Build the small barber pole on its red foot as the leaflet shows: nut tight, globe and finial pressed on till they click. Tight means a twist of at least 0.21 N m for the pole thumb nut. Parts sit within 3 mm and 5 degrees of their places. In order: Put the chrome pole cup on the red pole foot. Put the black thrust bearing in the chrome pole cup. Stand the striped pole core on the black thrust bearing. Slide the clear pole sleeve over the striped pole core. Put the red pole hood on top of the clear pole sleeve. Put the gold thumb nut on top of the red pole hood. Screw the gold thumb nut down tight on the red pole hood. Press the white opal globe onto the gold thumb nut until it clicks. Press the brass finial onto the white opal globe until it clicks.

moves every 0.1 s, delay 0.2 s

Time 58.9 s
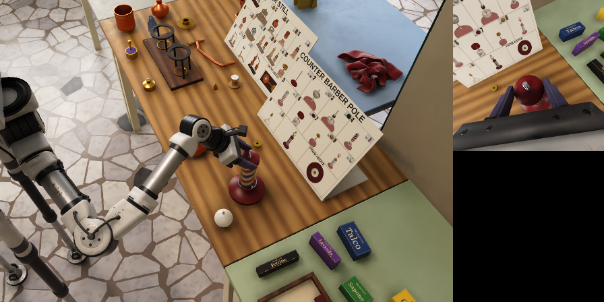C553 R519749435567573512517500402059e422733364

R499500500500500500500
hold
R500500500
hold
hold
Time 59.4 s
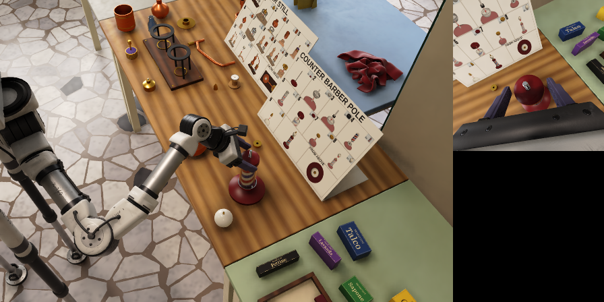C553 R519749435567573512517500402073e422733364

hold
R503492501
R506484502
R513479506
R519480512500498501500
R522488522499494505500
R521497530498490509481
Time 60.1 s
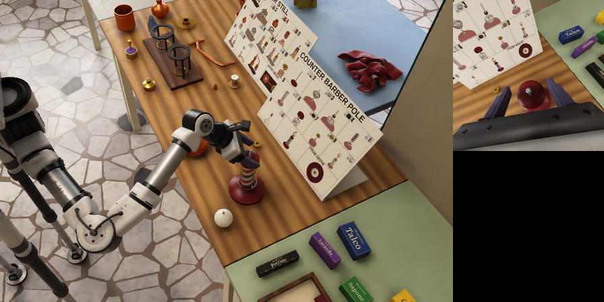C553 R523743436567573512518500402073e428728367

R516506533497487511500
R511511532496486512500
R506516530495485512500
R503517529495486512500
R500519526494486511500
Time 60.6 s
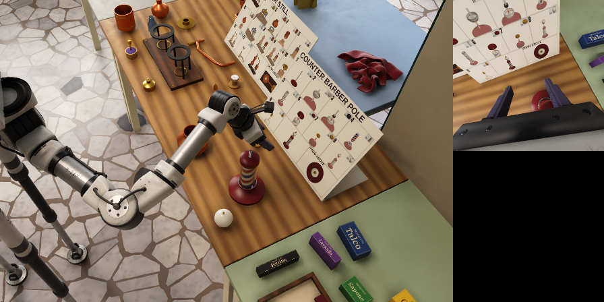C553 R531744451550584520537500407054e441720381

R499519525494486511500
R498521523493486511500
R498522523493486510500
R497522522492486510500
R496523521492486509500
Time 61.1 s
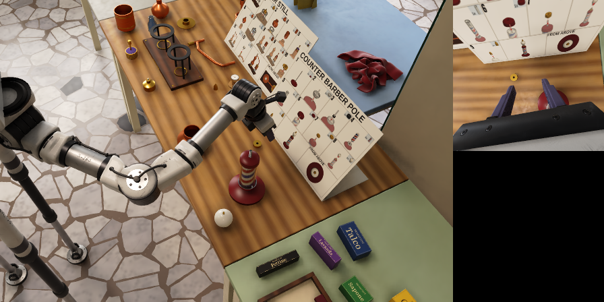C553 R531755464526594519559500420054e449717397

R496524521491486509500
R496526520491486509500
R496526519491487508500
R497526517491488506500
R497522513493491504500
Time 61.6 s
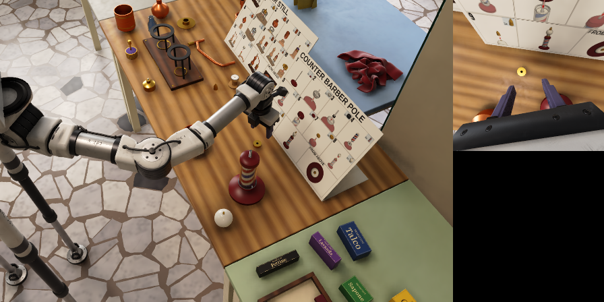C553 R529767475506599509578501437054e455716416

R499517509495494503500
R499510503497497501500
hold
hold
hold
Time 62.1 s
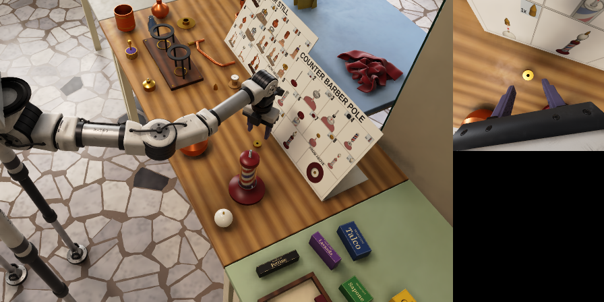C553 R527776480500600500585500447054e455717426

R501507501
R501515501
R500523500
R500525500501500500500
R500524500
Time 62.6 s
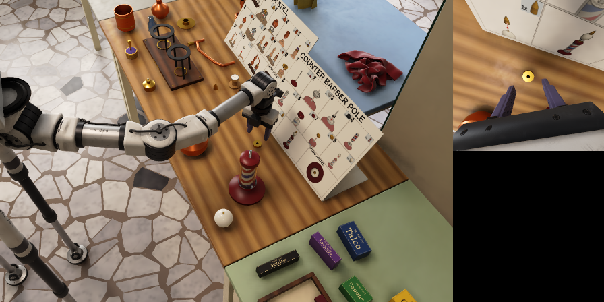C553 R528779480500600500585500447054e455719427

R500521500
R500516500
R500513500
R500507500
hold
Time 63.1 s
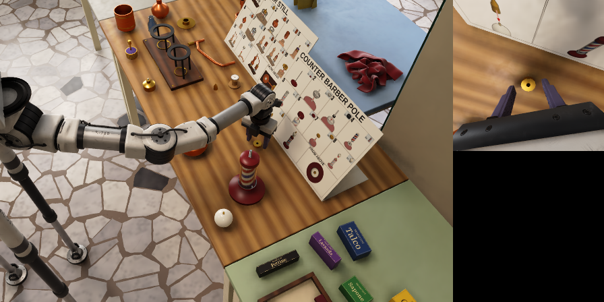C553 R528790480500600501585500447054e454724428

hold
hold
R500502500499500500500
R499503500499500501460
R499503500499500501460
R500501499500500500460
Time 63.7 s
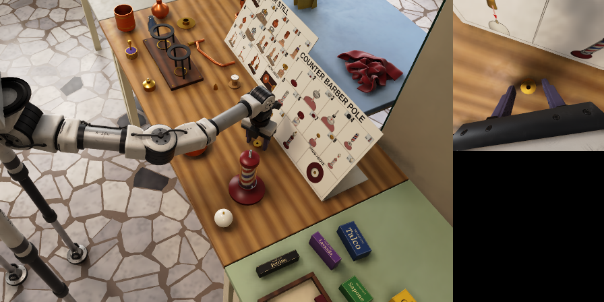C553 R527792480500600500585500447054e454725429

hold
R500500500500500500460
R500500501500500500464
hold
hold
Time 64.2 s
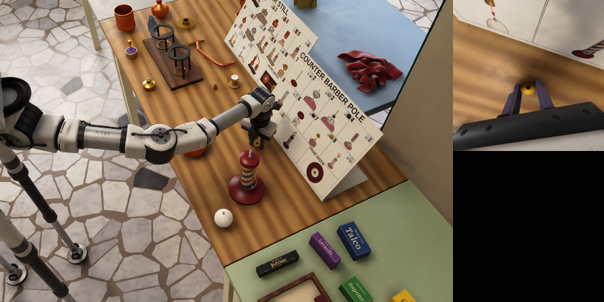C553 R527792480500600500585500447029e454725429

R500499499
R500493499
R499487499
R497481495500499500500
R494477490500498500500
R492469484500497500500
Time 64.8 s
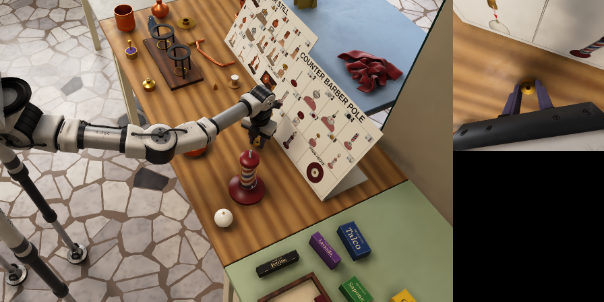C553 R527789480500600500585500447028e454723426

R489462479500496501500
R488456476500495501500e497487468
R488454475500494501500e496484469
R489453474500493501500e495481471
R488453474500493501500
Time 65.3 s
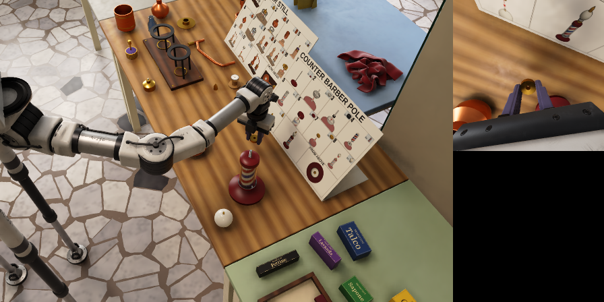C553 R522771470500600500588500453028e454716410

R488453474500493501500
R489454473500493500500
R490455471500493500500e490469474
R491456469500493501500e488460476
R492461464500493501500e486464475
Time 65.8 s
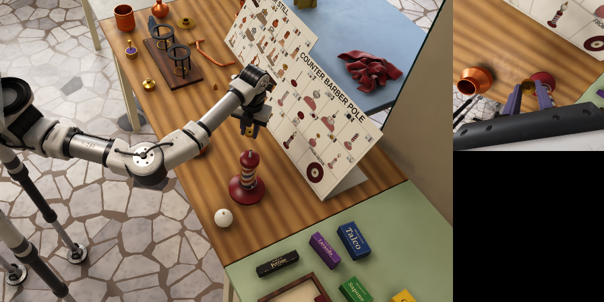C553 R517747457500600500593500464028e450704396

R494468459500493501500e483470474
R498479456500494500500e483475475
R502490459500496500500e487486481
R506499468500497500500e492495488
R507504479e497501494
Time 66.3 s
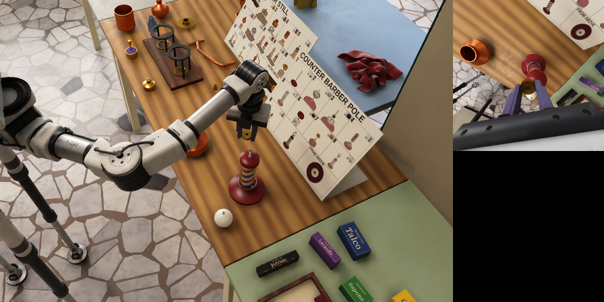C553 R514731437500600500597500476028e442690384

R505503489499499500500
hold
R500500501
hold
hold
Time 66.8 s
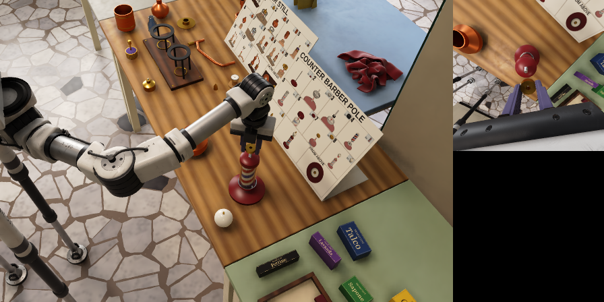C553 R516732429500600499598500478028e441690383

hold
R502501507
R504504514
R504508515
R502511509
R500510503
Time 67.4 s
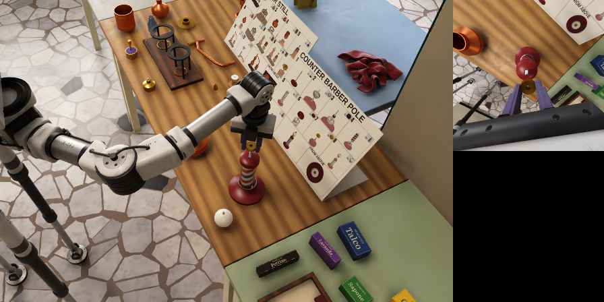C553 R517733433500600499598500478028e443691385

R499509499
R499508498
R499507498
R499507499
R500507500
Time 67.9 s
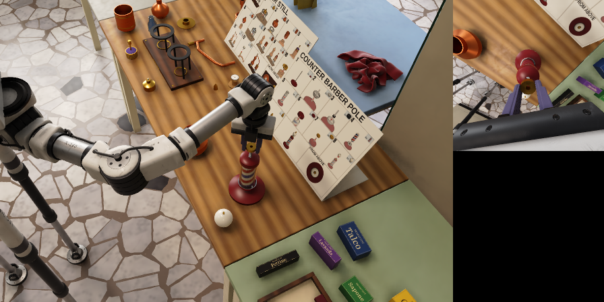C553 R517738434500600499597500478028e443693385

hold
hold
hold
R500505500
R500510500
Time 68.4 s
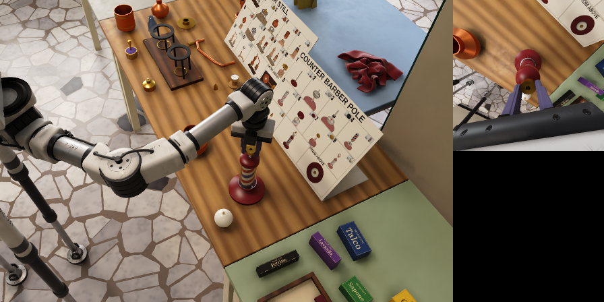C553 R517741434500600499597500478028e443694384

R500512500
R500510500
R500506500
hold
hold
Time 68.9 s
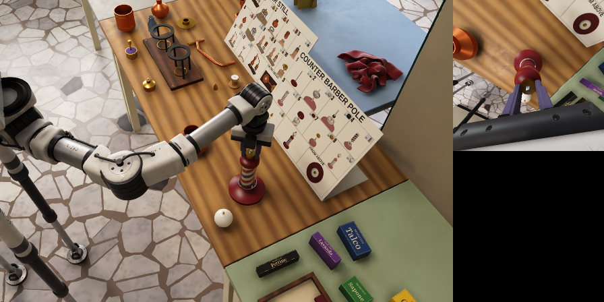C553 R517745434500600499597500478028e443696384

R499502500500524500500
R499502500500549500500
R499502500500562500500
R500502500500563499500
R500502500500563499500
R500501500500563499500
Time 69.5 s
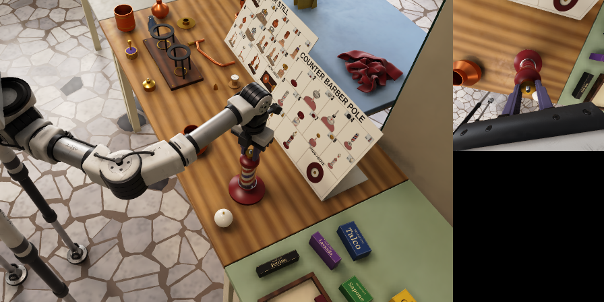C553 R517745434499600499573500431028e443695384

R501501499500563500500
R501501499500564500500
R501501499500564499500e499499499
R501501498500564499500
R501501498500563499500
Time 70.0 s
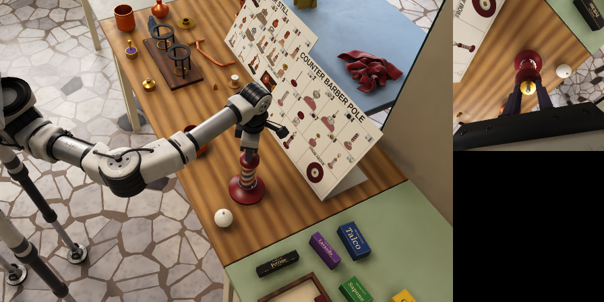C553 R517745435499600500472500404028e443693384

R501500497500563500500
R500500497500564500500
R500500497499564500500
R500500497499564500500
R500500497499560500514
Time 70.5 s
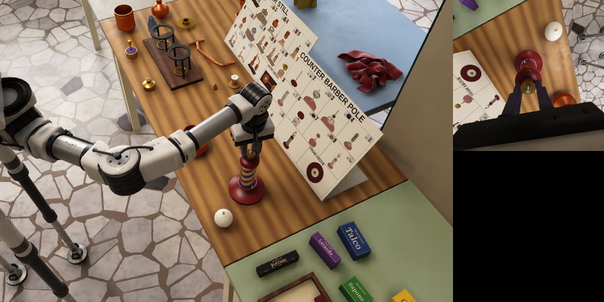C553 R517745435500600501400500493028e443691384

R499500497499540500513
R499500497499517500500
hold
R500500499500501500500
hold
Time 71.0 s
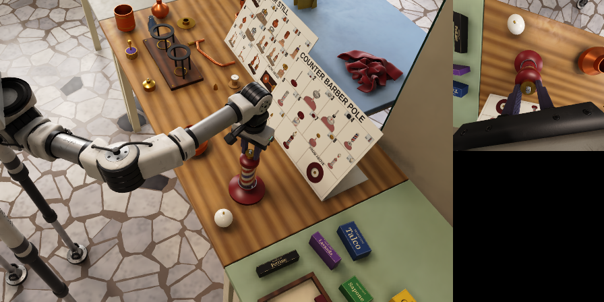C553 R517745434500600500418500558041e442689384

hold
hold
hold
R500500500500476500500
R500500499500451500500
R499500499500438501500e501508499
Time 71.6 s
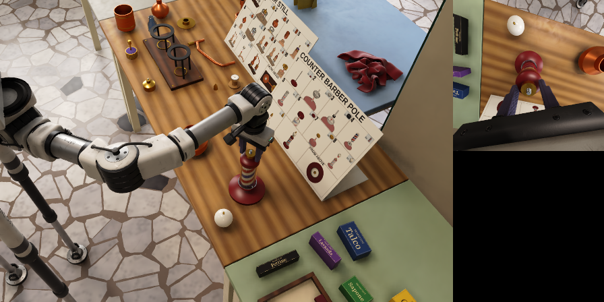C553 R517745434500600500417500556041e442689384

R499500500499437501500
R500500500499437500500
R500500500500437500500
R500500500500437500500
R500500500500437500500
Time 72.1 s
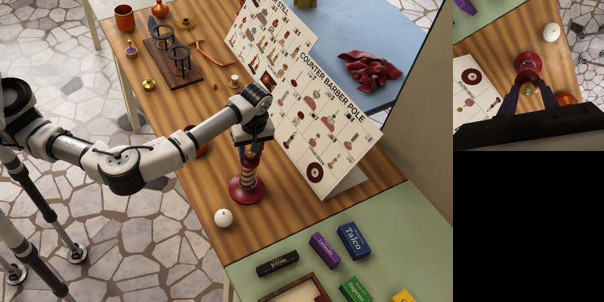C553 R517745434500600499407499464041e443692384

R500500500500437500500
R500500500500438501500
R500500500500438501500
R500500500500437500500
R500500500500437500500
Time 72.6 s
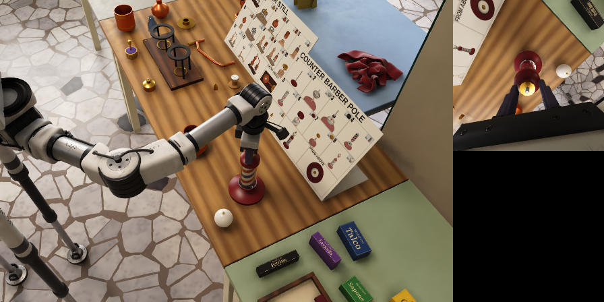C553 R517745434499600500501500400041e443694384

R500500500500437500500
R500500500500437500500
R500500500500437500500
R500500500500438500500
R500500500500438501500
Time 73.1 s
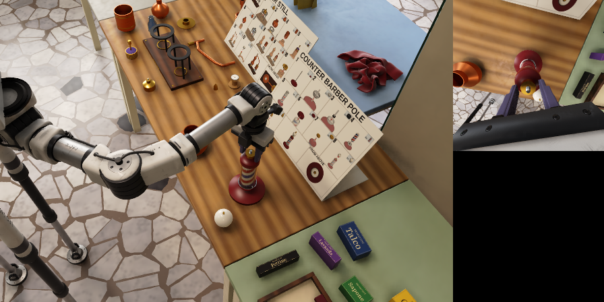C553 R517745434500600500590500457041e443696384

R500500500500437501500
R500500501500437500500
R500500501500437500500
R500500500500437500500
R500500500500437500500
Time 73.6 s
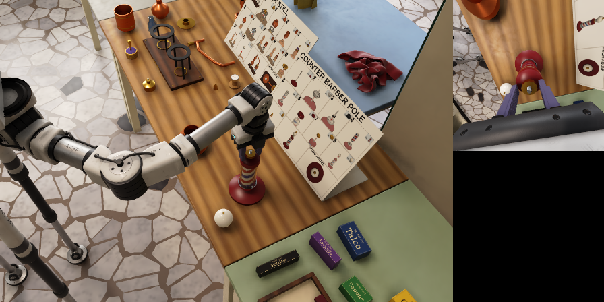C553 R517745434499600500585500552041e443696384

R500501499500437500500e500506499
R500500500499437500500
R500500500499441500460
R500500501500461500500
R500500500500484501500
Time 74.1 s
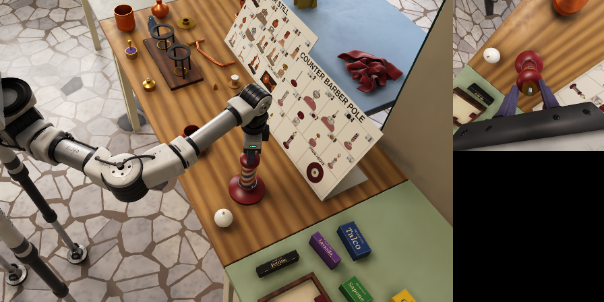C553 R517745434500600500480500598041e443698384

hold
R500500499500500500500
hold
hold
hold
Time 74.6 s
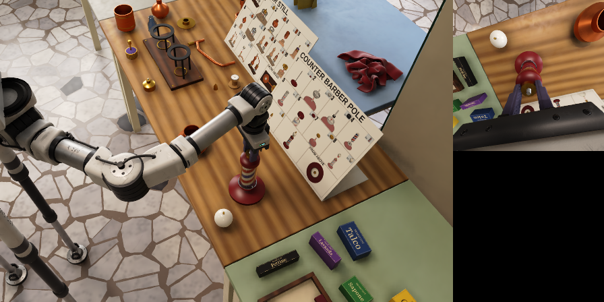C553 R517745434499600500457500590028e444698384

hold
R500500499500525500500
R500500499500549500500
R500500499500562500500
R501500499500563500500
R501500499500564500500
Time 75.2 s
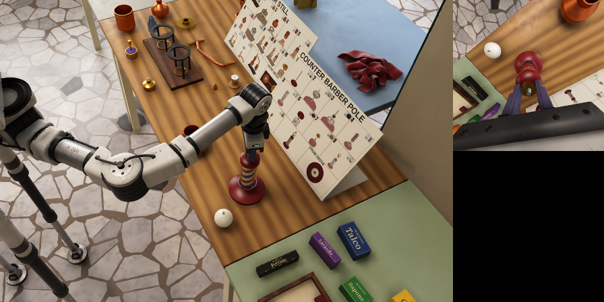C553 R517745435499600500509500600028e443698384

R500500498499564499500
R500500498499564499500e501500500
R500500497500564500500
R500500497500564500500
R500500497500564500500
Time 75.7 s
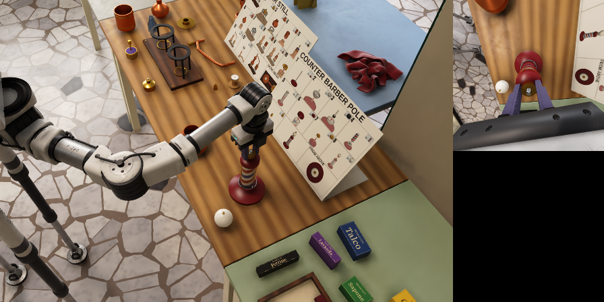C553 R517745435500600500593500536028e444697384

R499500498499564500500
R499500498499564500500
R499500498499564500500
R499500497500564500500
R499500498499564500500
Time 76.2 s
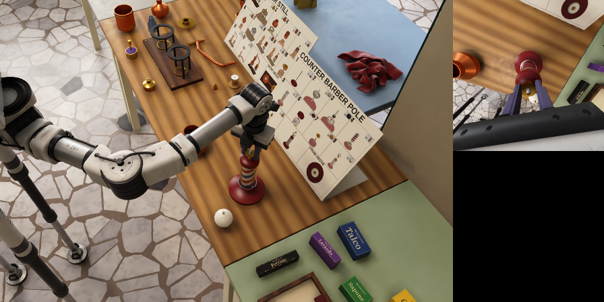C553 R517745435500600500574500432028e443696384

R499500498499564500500
R499500498499564500500
R498500498499564500500
R498500499500563500500e500498500
R498500499500563500500
